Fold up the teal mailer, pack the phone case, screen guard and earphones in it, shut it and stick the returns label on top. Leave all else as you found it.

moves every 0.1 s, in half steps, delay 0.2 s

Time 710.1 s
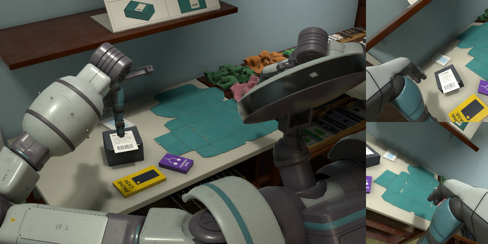C532 R565676564500600500455499589119t521486652i530630654m506630655e679676538 L445670532500600500544500410119t522514652i530370654m506370654e394665424

hold
B500499500
B500496501
B499492503
B499487504
B499483505
B498479506
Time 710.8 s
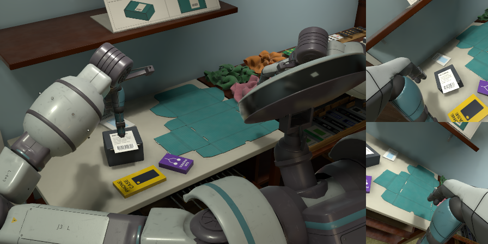C532 R566676564500600500455500589119t521486652i530630654m506630655e680676539 L445670532500600500544500410119t522514652i530370654m506370654e395665424

B498476507
B498473508
B498470509
B497467509
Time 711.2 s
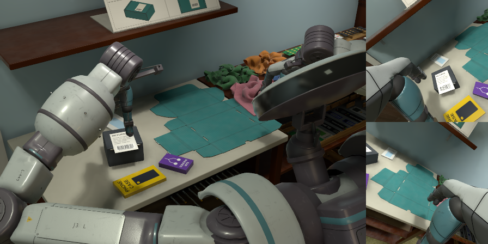C532 R571676567500600500453500588119t521486652i530630654m506630655e686676545 L451670533500600500545500411119t522514652i530370654m506370654e403665424

B497465510
B497464511
B498463511
B497462511
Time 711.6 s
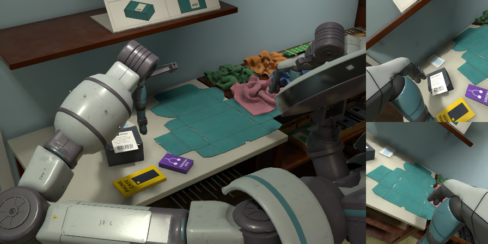C532 R580676573500600500451499587119t521486652i530630654m506630655e697676556 L462670535500600500548500412119t522514652i530370654m506370654e419665425

B497461511
B497462511
B497463511
B497464511
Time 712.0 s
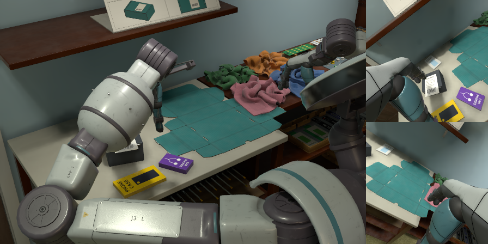C532 R589676579500600500448500585119t521486652i530630654m506630655e705676563 L471670537500600500551500414119t522514652i530370654m506370654e430665426

B498465510
B498467509
B498470509
B498473508
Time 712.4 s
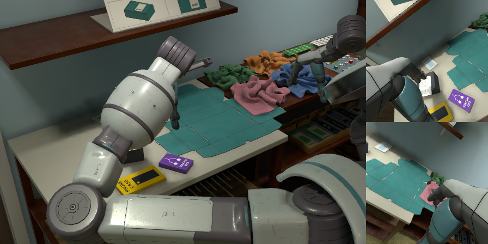C532 R599676586500600500445499584119t521486652i530630654m506630655e716676576 L483670541500600500554500416119t522514652i530370654m506370654e447665428

B498476507
B498480506
B499484505
B499487504
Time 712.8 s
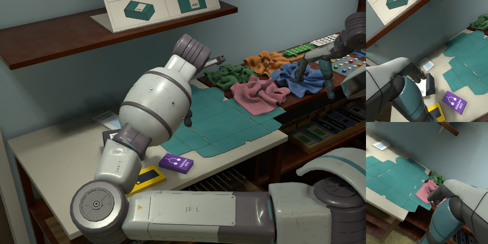C532 R604676591499600500443499582119t521486652i530630654m506630655e721676582 L490670543500600500556500417119t522514652i530370654m506370654e454665429

B499491502
hold
hold
hold
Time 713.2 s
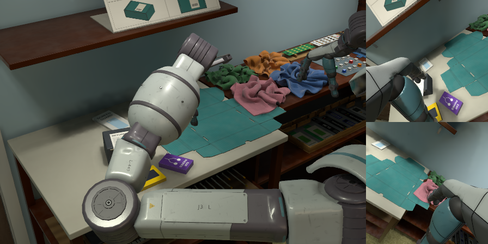C532 R608676593499600500442500582119t521486652i530630654m506630655e724676586 L493670544500600500557500418119t522514652i530370654m506370654e459665429

hold
hold
hold
hold
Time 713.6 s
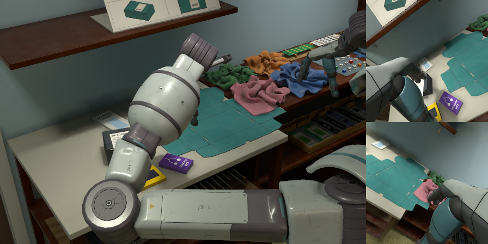C532 R607676593500600500442499582119t521486652i530630654m506630655e724676586 L493670544500600500557500418119t522514652i530370654m506370654e459665429

hold
hold
R500502500 L500502500
Re504496497 Le502496498
Re507490495 Le501492494
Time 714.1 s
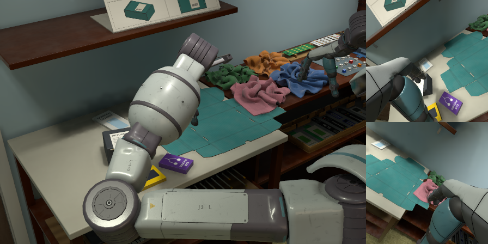C532 R608676593500600500442499582119t521486652i530630654m506630655e724676586 L493670544500600500557500418119t522514652i530370654m506370654e459665430

Re509484491 L500500500e503488492
R500502500e513482488 Le503486490
Re514478488 Le504482487
Re514476488 L500504500e504480485
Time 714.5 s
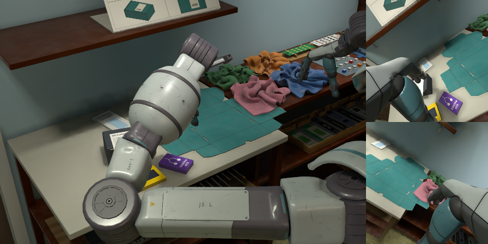C532 R608676593499600500442499582119t521486652i530630654m506630655e726673584 L493670544500600500557500418119t522514652i530370654m506370654e460662428

R500502500e516472486 Le504478485
Re516470486 Le504478485
Re516472486 Le504478487
Re514472486 Le504478487
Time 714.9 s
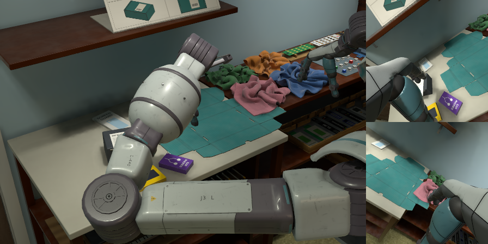C532 R608676593500600500442500582119t521486652i530630654m506630655e729667581 L493670544500600500557500418119t522514652i530370654m506370654e461658425

Re514470486 Le504476487
Re513470488 Le504474485
Re513472488 Le504476487
Re511470488 Le504476487
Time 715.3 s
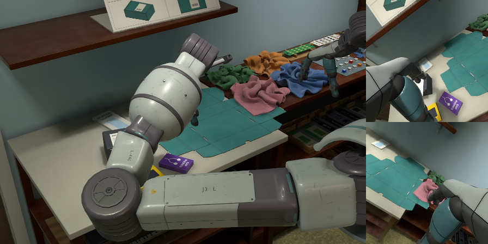C532 R608676593500600500442500582119t521486652i530630654m506630655e732661578 L493670544500600500557500418119t522514652i530370654m506370654e461652422

R500498500e511470488 L500498500e505476489
Re509478491 Le503480492
Re505486493 Le503488494
R500500500 L500500500
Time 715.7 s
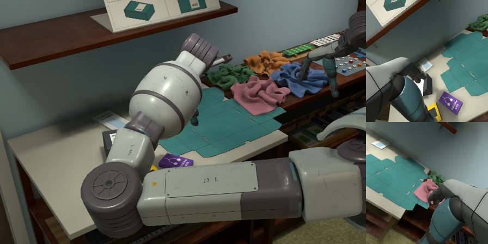C532 R608676593500600500442500582119t521486652i530630654m506630655e734655576 L493670544500600500557500418119t522514652i530370654m506370654e462647420

hold
hold
hold
L500498500
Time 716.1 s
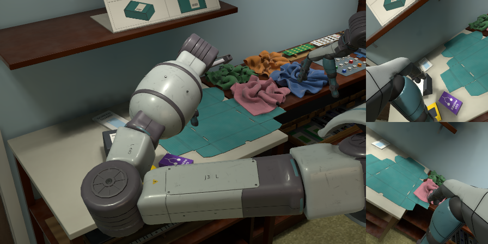C532 R608676593499600500442500582119t521486652i530630654m506630655e735654576 L493670544500600500557500418119t522514652i530370654m506370654e463647420

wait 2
R500500498
R497502496496500503500
R495504493493500505500
R490506487491500505500
R487508482487502508500
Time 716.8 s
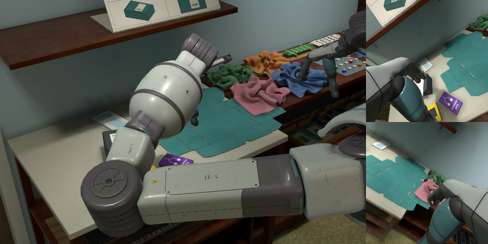C532 R607676592498600498442501582119t521486652i530630654m506630655e735654575 L493670544500600500557500418119t522514652i530370654m506370654e463647420

R485508478483502510500e508494497
R482508472480502513500
R480506469474502516500
R477506465470504518500
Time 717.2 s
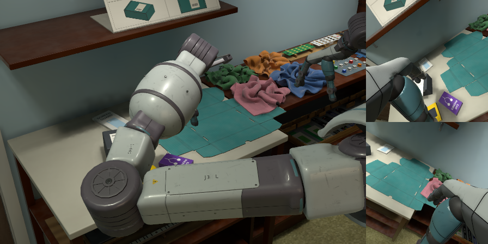C532 R603678587491599486443506582119t521486652i530630654m506630655e736654575 L493670544500600500557500418119t522514652i530370654m506370654e463647420

R477502463469506520500
R474500459463508521500e515498490
R472494457459510522500e515492492
R472488457455512524500
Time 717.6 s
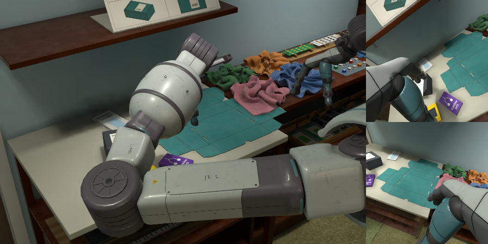C532 R598678578476590463445518581119t521486652i530630654m506630655e738655573 L493670544500600500557500418119t522514652i530370654m506370654e463647420

R472482457451516525500
R472476459447518525500
R471466466443520526500e516502486
R472458474437522525500e518496487
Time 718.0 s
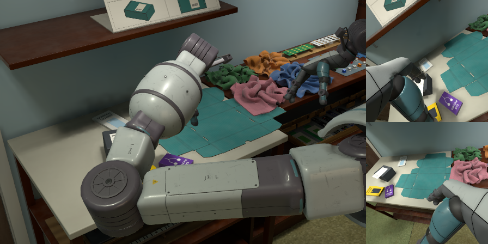C532 R590674567457566439448537577119t521486652i530630654m506630655e741656571 L493670544500600500557500418119t522514652i530370654m506370654e463647420

R473452483433526525500e518496485
R477450493429528524500e520500483
R480446501424530521500e520496485
R485448506417532515500
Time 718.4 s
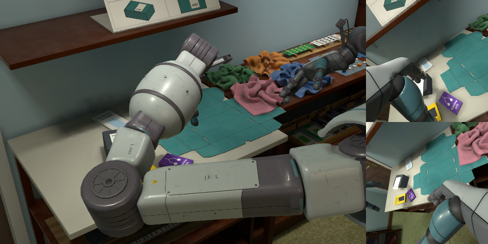C532 R584662563436522427452563561119t521486652i530630654m506630655e744656568 L493670544500600500557500418119t522514652i530370654m506370654e463647420

R491454511411534512500
R496462517406534509500
R501470520402532503500
R504480528395530500500
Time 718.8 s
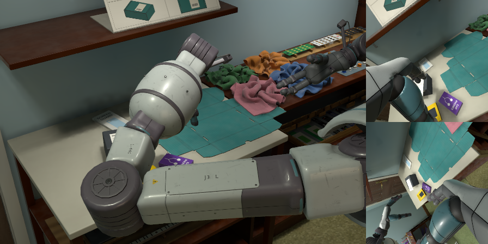C532 R581650565421478442456585528119t521486652i530630654m506630655e747655566 L493670544500600500557500418119t522514652i530370654m506370654e463647420

R505492536393532499500
R508506543391532497500e520498481
R513518547391530497500
R516532546389530497500
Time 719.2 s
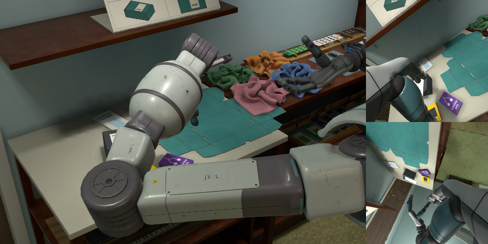C532 R581646574413451493455584469119t521486652i530630654m506630655e752653562 L493670544500600500557500418119t522514652i530370654m506370654e463647420

R517540552391532497500
R519540564397536498500
R522532584411542502500
R527524609428550506500
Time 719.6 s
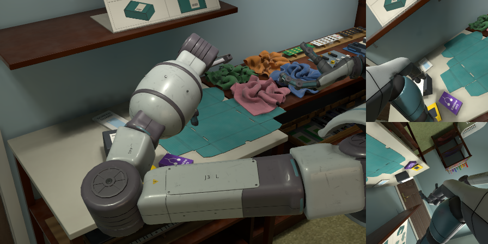C532 R586655590419477554441532426119t521486652i530630654m506630654e756651558 L493670544500600500557500418119t522514652i530370654m506370654e463647420

R534518629442556506500e492518503
R541516634450556503500e487522508
R550522626453556498500e485522510
R555534609453552496500e481524511
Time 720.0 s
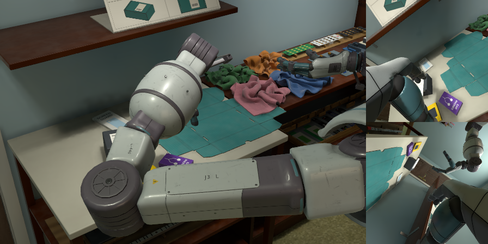C532 R594661618448508585415497448119t521486652i530630654m506630654e755654558 L493670544500600500557500418119t522514652i530370654m506370654e463647420

R559540589453548494500e481522511
R558548571452544490500e483524510
R556552553450540489500e480524513
R554556537448536489500e478524513
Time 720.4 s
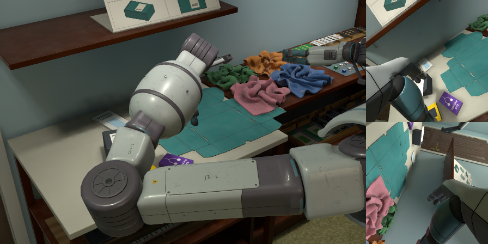C532 R608672638480542588402489484119t521486652i530630654m506630654e752658560 L493670544500600500557500418119t522514652i530370654m506370654e463647420

R548556526448532489500e474528516
R540556515446526491500e470532516
R531554506445522494500e464536519
R522548499445520494500e461534522
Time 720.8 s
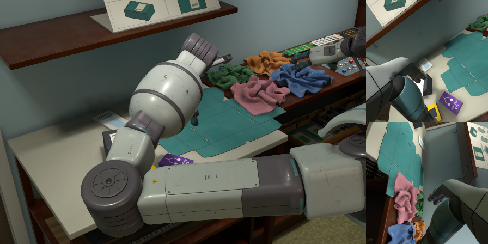C532 R620686642503575567401495510119t521486652i530630654m506630654e747663563 L493670544500600500557500418119t522514652i530370654m506370654e463647420

R511540490447514495500e455530524
R502530482449508495500e455528524
R492520473453502496500
R483506466460494500500
